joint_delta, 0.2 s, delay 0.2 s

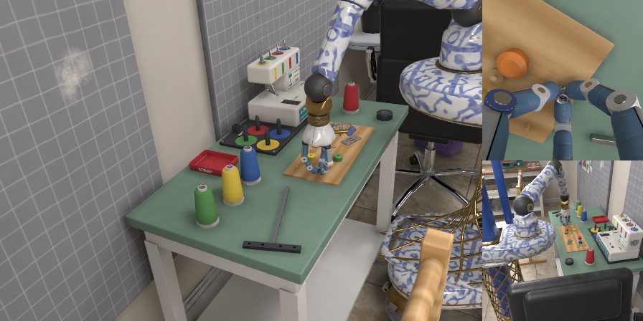R joints -47 60 10 90 -18 31 -23, 355 410 774, 0 0 -100, -1 100 0, 8, tips 0 -12 146, 11 6 146, -10 6 146. Torso joints 585. Base. Camera -97 1457 1470, 49 -71 -50, -85 -52 -10

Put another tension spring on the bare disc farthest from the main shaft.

R554429513541508530470492t500505497i494497497m506496497 B500500500
